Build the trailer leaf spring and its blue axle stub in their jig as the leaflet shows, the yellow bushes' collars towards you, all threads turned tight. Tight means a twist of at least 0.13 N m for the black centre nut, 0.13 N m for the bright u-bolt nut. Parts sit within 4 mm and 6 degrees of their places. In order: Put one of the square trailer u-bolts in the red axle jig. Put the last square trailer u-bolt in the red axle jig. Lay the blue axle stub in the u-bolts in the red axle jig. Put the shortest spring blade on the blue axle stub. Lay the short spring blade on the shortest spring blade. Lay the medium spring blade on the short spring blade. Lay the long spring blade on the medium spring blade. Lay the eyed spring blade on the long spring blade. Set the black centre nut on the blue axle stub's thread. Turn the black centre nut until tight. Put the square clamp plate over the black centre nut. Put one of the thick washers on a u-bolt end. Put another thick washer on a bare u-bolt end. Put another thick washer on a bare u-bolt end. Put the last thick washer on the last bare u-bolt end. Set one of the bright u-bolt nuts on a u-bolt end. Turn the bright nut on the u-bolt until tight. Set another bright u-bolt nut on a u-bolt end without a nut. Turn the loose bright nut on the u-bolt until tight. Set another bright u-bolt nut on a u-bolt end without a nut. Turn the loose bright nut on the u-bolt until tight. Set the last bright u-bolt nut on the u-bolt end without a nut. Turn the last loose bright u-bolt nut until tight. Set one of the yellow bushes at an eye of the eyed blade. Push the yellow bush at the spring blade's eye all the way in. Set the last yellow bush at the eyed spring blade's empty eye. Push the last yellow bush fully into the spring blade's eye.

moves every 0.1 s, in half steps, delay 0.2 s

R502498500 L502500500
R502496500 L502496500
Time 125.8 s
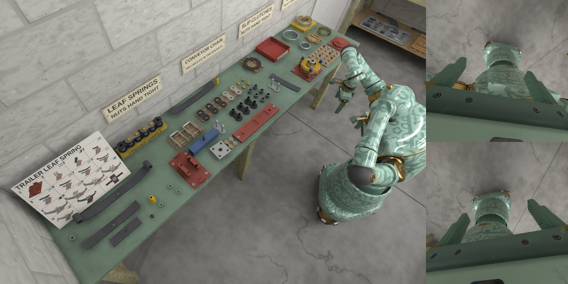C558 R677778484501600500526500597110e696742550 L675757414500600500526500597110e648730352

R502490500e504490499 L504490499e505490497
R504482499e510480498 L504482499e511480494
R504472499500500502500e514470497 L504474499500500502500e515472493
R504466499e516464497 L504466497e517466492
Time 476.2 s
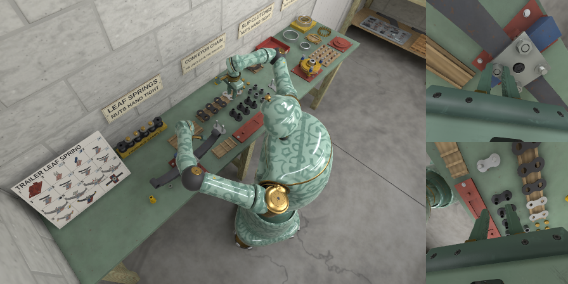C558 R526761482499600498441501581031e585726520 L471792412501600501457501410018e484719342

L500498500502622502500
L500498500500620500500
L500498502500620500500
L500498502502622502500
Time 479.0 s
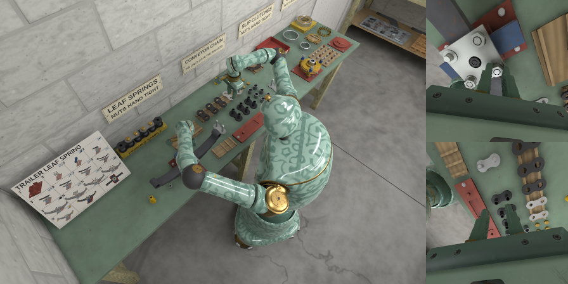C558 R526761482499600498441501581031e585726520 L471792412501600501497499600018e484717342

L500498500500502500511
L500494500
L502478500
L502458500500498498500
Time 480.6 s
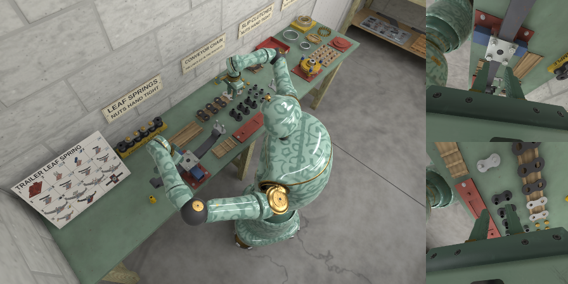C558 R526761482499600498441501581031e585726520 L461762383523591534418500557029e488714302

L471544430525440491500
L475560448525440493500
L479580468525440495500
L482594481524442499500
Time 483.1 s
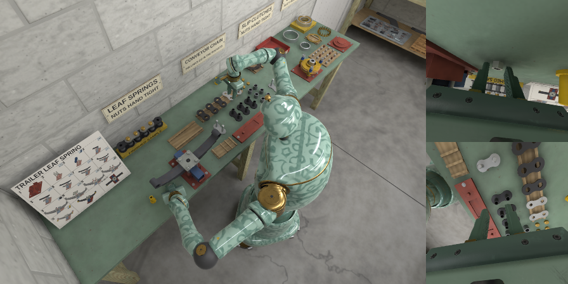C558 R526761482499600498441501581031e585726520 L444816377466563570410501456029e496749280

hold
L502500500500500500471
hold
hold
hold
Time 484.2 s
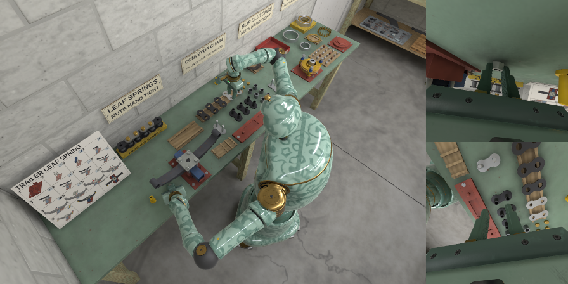C558 R526761482499600498441501581031e585726520 L446814375466563570410501456018e498749278

L536476466500512500500
L525460481500524500500e516466478
L516446490500532500500e513480485
L514428497500542498500e512496487
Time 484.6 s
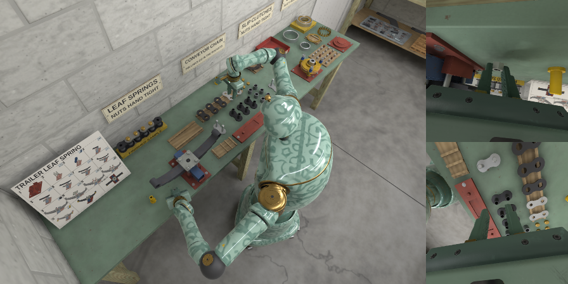C558 R526761482499600498441501581031e585726520 L453810368472564572407500463018e503745271

L513408501500554500500
L513396505502562500500
L514394509502564500500
L520406518502564500500
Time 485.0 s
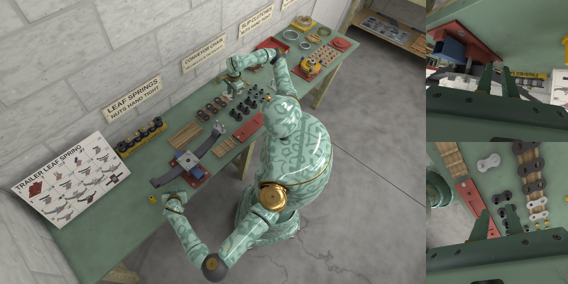C558 R526761482499600498441501581031e585726520 L455793368498564577400500498018e504743271

L525422532500564500500
L533444550500564500500
L538464565500564500500
L543484579500562500500
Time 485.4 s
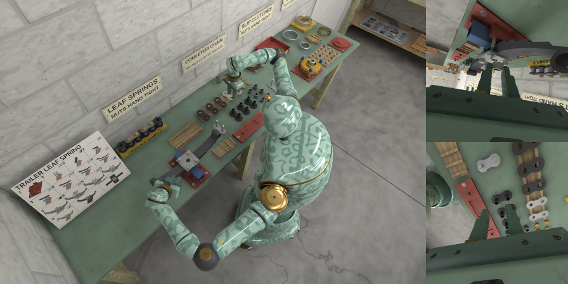C558 R526761482499600498441501581031e585726520 L461776374533563570409500542018e494738282

L544498581500560500500e449486617
L538518565500556502500
L528532543500550502500
L515536521500532500500
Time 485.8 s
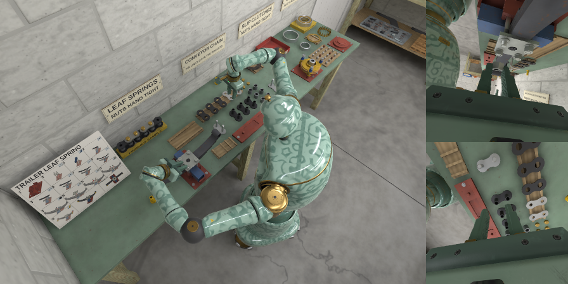C558 R526761482499600498441501581031e585726520 L469776389559563550436500577018e483736305

L506530507
L502516500500502502500
hold
hold
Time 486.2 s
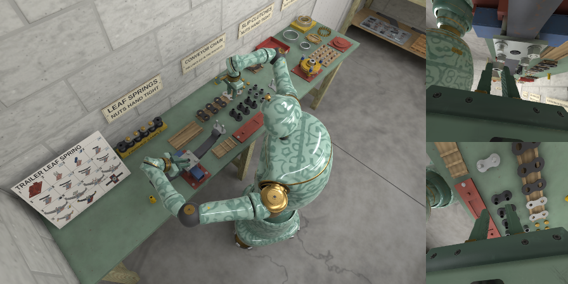C558 R526761482499600498441501581031e585726520 L471782392566563541448500585018e481738313

hold
hold
L500502498
L500506498
L500508500
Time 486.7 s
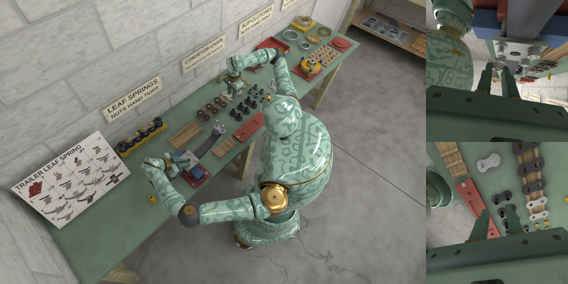C558 R526761482499600498441501581031e585726520 L471782392565564541448499585018e481738313

L500508500
L502510500
L502510498
L500510498498502500500
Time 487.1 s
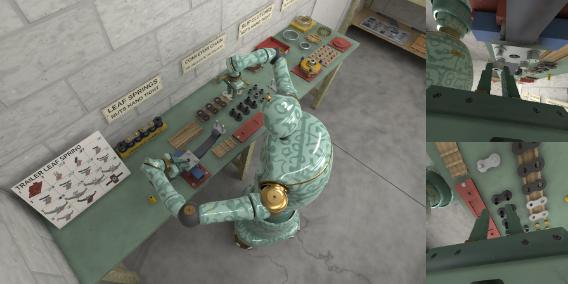C558 R526761482499600498441501581031e585726520 L471784392566564541448499585018e481739313

L500510498
L502508500
L500508500
L500508498
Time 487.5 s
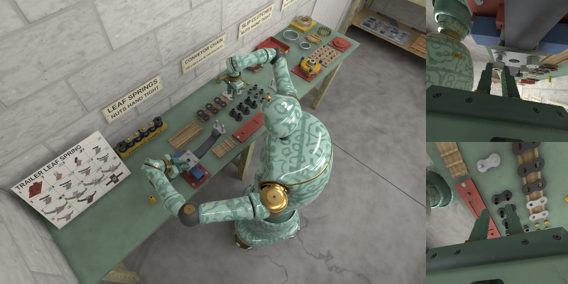C558 R526761482499600498441501581031e585726520 L471786392566564540448500586018e481740314

L500510500
L502508500
L502508500
hold
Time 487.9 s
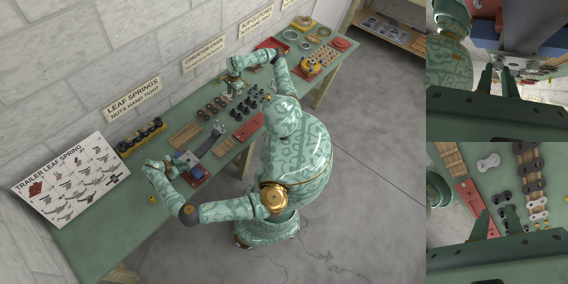C558 R526761482499600498441501581031e585726520 L471788392566564540448500586018e481741314

L500500500
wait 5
L502498500500500500510
hold
L500498500495500507500
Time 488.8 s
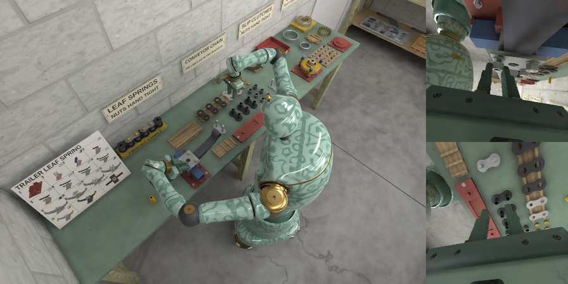C558 R526761482499600498441501581031e585726520 L471788392566564540448500586018e481741314

L500500500490500519500
L500502498484500530500
L502504498478500539500
L500504498475500544500
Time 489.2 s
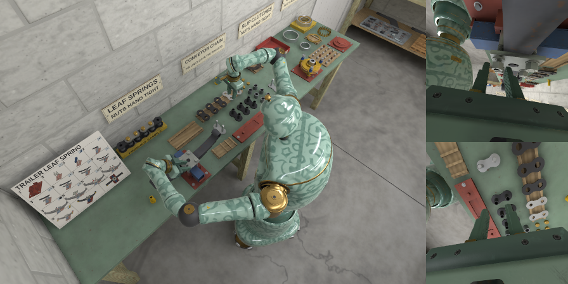C558 R526761482499600498441501581031e585726520 L471788392560571536448500586028e481737313

L500504498473500547500
L498504498473500547500
L498502498473500545500
L497500496474500542500
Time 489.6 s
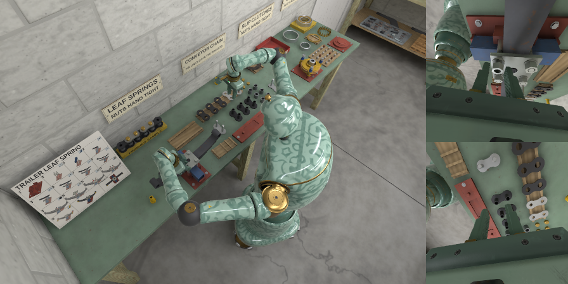C558 R526761482499600498441501581031e585726520 L471790391534592521448499586028e482728313

L498500498477500538500
L500498498483500528500
L500498498490500519500
hold
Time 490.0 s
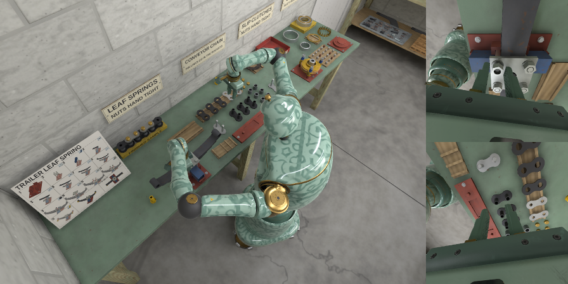C558 R526761482499600498441501581031e585726520 L470790391506600505448499586028e483720319

L500500500498500502500
hold
L502498500
L502498498500506500472
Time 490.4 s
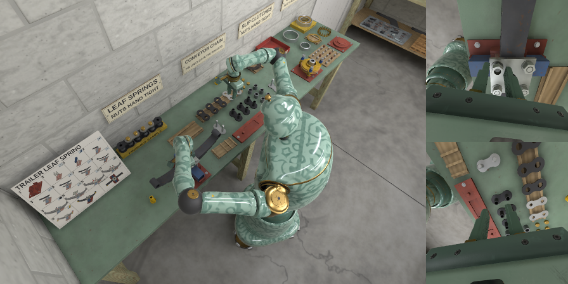C558 R526761482499600498441501581031e585726520 L470790391500600501448499586028e483718320

L502498498500538500500
L502500498498572500500
L502500498498590500500
L502500498498594500500
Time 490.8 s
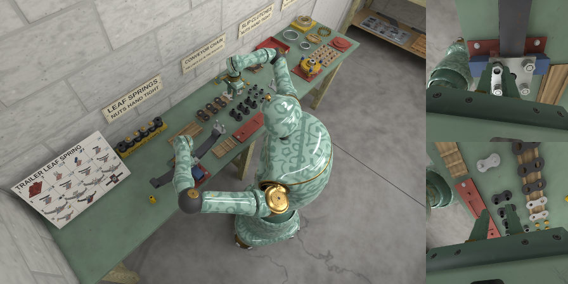C558 R526761482499600498441501581031e585726520 L470790391500600501464499593018e483718320

L502500498500594500500
L502500498500588500500
L502500498498556500500
L502500498498514500511
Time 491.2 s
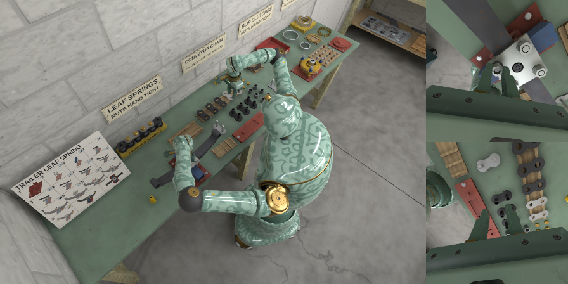C558 R526761482499600498441501581031e585726520 L470790391500600501530499595018e483716320

L502500498500456500500
L502498500500408500500
L502498500500384500500
L500498500500380500500
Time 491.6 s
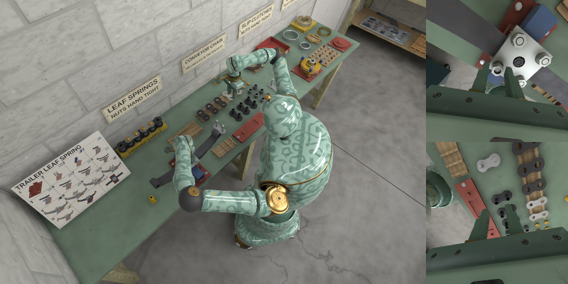C558 R526761482499600498441501581031e585726520 L470790391500600501525499597029e483717320

L500500500500378500500
L500500500500378500500
L502498500500378500500
L502498500500380500500
